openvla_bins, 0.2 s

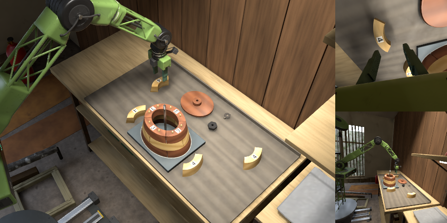R -35 -170 1777, 2 65 76, 65 57 -50, 58. Base. Camera 1372, -2 -64 -77

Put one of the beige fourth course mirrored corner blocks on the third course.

124 124 155 128 128 128 143 128 128 128
